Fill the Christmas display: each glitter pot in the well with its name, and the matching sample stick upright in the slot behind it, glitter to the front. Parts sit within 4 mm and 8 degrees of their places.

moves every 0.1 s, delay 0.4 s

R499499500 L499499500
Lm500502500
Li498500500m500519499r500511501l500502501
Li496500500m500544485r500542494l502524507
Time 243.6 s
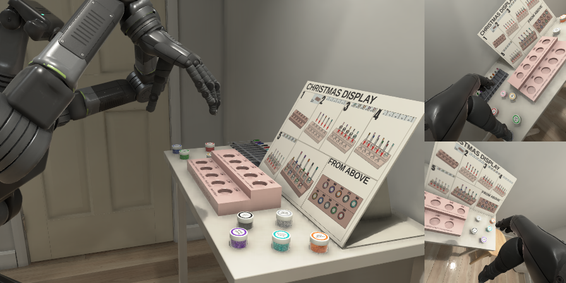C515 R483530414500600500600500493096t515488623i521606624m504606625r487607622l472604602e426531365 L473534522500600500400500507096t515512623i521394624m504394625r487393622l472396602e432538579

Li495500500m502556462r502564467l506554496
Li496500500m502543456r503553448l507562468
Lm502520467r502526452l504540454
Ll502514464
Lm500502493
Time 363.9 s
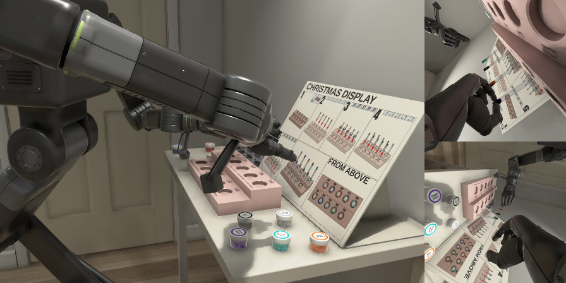C515 R528549403577550540453500588012t515528624i515566626m506544574r490541565l478539559e437491344 L522556488597498524477503597000t518464606i519444608m507455566r490458558l478459553e432563568

Lt500505501m500501507r500503504l501502503
Lt499502499m500501507r500501506l500501503
L499499501
L496499500t500500499m500500503l500500502
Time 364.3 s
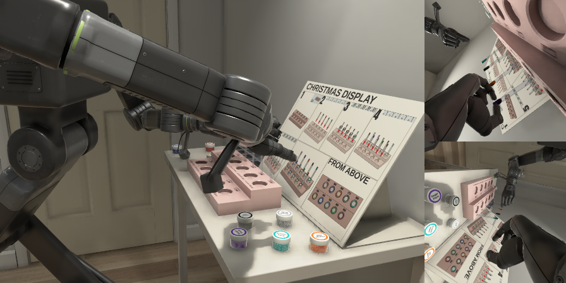C515 R528549403577550540453500589012t515528624i515566626m506544574r490541565l478539559e437491344 L522556488597498524477503597005t518468607i519440608m507455565r490458558l478459552e432563568

L492498499t500497500i500503500r500500502l501501504
L488495498500500501500t500495500i500505500r500500502
L486490497500500503500i500505500
L492485500499500507500i500505500
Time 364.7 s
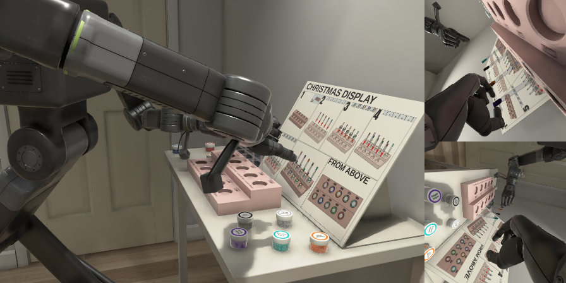C515 R528549403577550540453500589012t515528624i515566626m506544574r490541565l478539559e437491344 L522556488597498524476503597012t517472607i518434608m507457573r490460564l478460556e431563568

L501482505497501511500
L510483511497501515500t500499500
L516487515497501518500t500498500
L518492518497501519500t501500499i501502499m500500499r500500499l500500499
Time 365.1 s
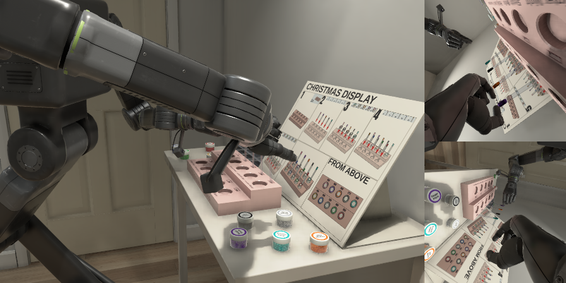C515 R528549403577550540453500588012t515528624i515566626m506544574r490541565l478539559e437491344 L517555487597500523477502597006t517468607i518438608m507457574r490460566l479461559e430563568

L518498520496501519500t501500500i500500499m499500500r500500499l500500501
L518501522496501519500t500500499i500501499l501500500
L517505523496501520500t500499500i500499500m500500501r500500501l500500501
L515507523496501520500r500500501
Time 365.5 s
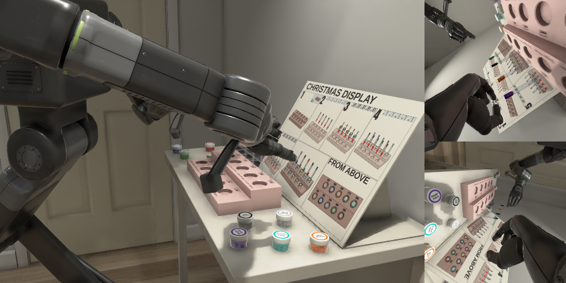C515 R528549403577550540453500589012t515528624i515566626m506544574r490541565l478539559e437491344 L521549491595523522478501597002t517466607i518441608m507457574r490460566l479461559e444554575

L514509522496501519500
L514511521496501519500
L513513521496501519500
L511514520496501520500
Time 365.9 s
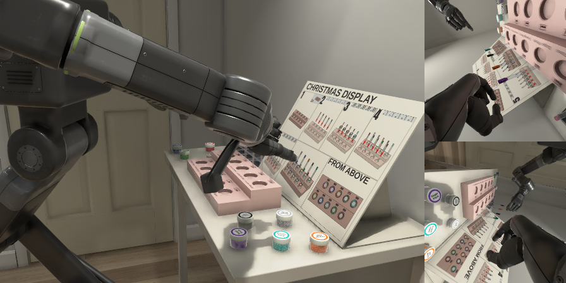C515 R528549403577550540453500589012t515528624i515566626m506544574r490541565l478539559e437491344 L527551499587545519479500598001t518466606i518442607m506457574r490460566l479461560e450545582

L511516519496501520500t500499500i500502500
L511517518496501519500t500496500i500504500
L511518517497501519500i500505500
L511519515497501519500i500505500
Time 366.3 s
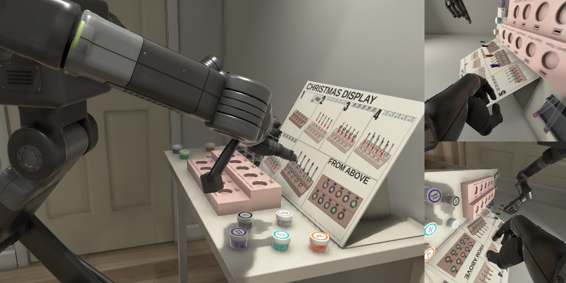C515 R528549403577550540453500589012t515528624i515566626m506544574r490541565l478539559e437491344 L533557509570570515480500598001t518465606i519441608m506457574r490460566l479461560e454532589

L511520513496501519500t500498500i501505500
L511522511496501519500
L510523507496501519500t499497500i500502500
L509524502497501519500t500496500
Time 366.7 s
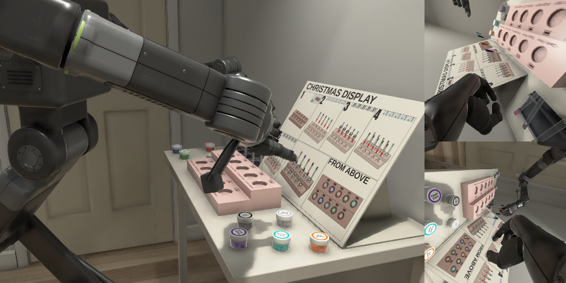C515 R528549403577550540453500589012t515528624i515566626m506544574r490541565l478539559e437491344 L537565516548587510481499598000t518462606i519445608m507457574r490460566l479461560e459529588

L507524498497501518500t500496500
L505522494497501515500t501499499i501503498m500500499r500500499l500500499
L503521493498500511500t501499498i501504498m500500497r500500497l501500497
L501516494499500507500t500499498
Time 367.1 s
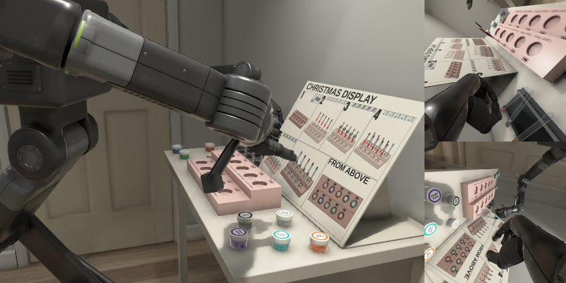C515 R529549403577550540453500589012t515528624i515566626m506544574r490541565l478539559e437491344 L541575519522598504483500599000t517460607i519448608m507457574r490460566l479461560e466531581

L500512497m500500497r500500497
Lm500500497r500500497l500499498
L499502501r500499498
Lm500500498r500499498l500499498
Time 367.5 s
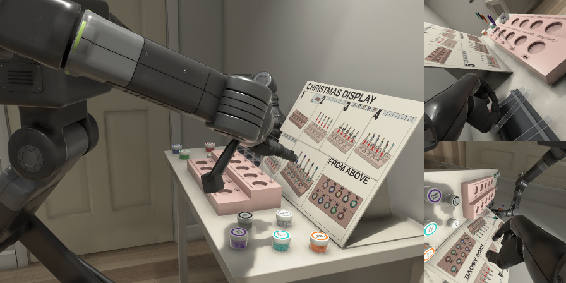C515 R529549403577550540453500589012t515528624i515566626m506544574r490541565l478539559e437491344 L543585517502600500484500599000t518460606i519449608m507457573r490460565l479461558e472534572

hold
hold
hold
L499499500
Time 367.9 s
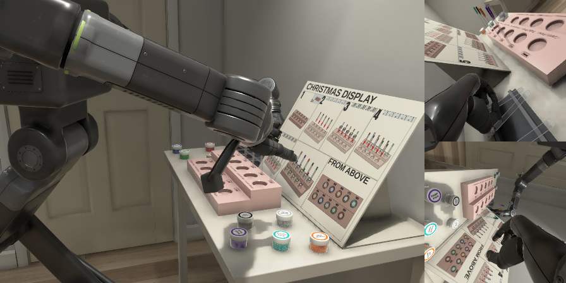C515 R528549403577550540453500589012t515528624i515566626m506544574r490541565l478539559e437491344 L543587516501600500484500599000t517460606i520449608m507457569r490459561l479460555e472534571

L499499499i500502499
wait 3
L499503500t500499499
L499507500
L498508500500500501500
L499505500i501501499
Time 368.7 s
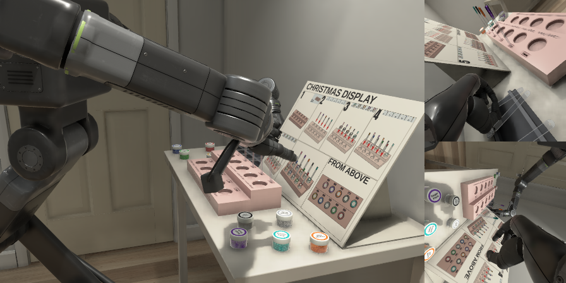C515 R529549403577550540453500588012t515528624i515566626m506544574r490541565l478539559e437491344 L543588516501600500484500599000t517460606i519449608m507457569r490459561l479460555e472535571

L501502501
L504501502
L507501503
L510501504
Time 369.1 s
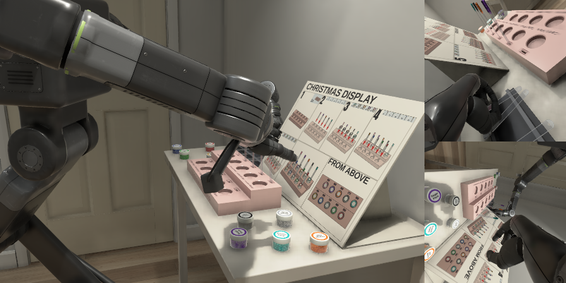C515 R529549403577550540453500588012t515528624i515566626m506544574r490541565l478539559e437491344 L543590516500600500484500599000t517461606i519449607m507457569r490459561l479460555e472536570

L510500504
L508499504i500501500
L504496503t501497499i500502499
L503492503i500502499
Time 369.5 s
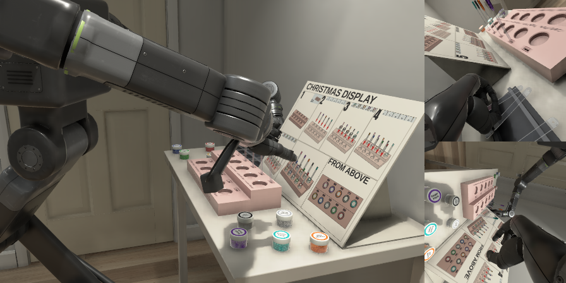C515 R528549403577550540453500589012t515528624i515566626m506544574r490541565l478539559e437491344 L545590516500600500484500599000t517461606i520449607m507457569r490459561l479460555e474535568

L509490503499500499500t501500500i499499500m500500501r500500501l500500501
L516492504498500499500t500506501i499492500m500500504r500500502l500501502
L522496503497500499500t500510502i498488501m500500505r500501505l500501504
L524499504496500499500i498489500m500500505l500502503
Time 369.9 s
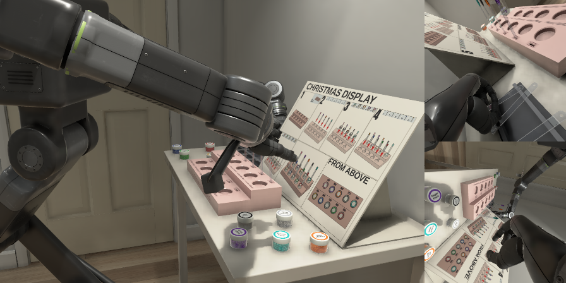C515 R529549403577550540453500588012t515528624i515566626m506544574r490541565l478539559e437491344 L548590517500600500484500599000t517460606i520449607m507457569r490459561l479460555e475534567

L521502503496500498500r500500502l500500502
L514505502498500496500t500502499r500500501l500500501
L507507501i500499500
L502507501
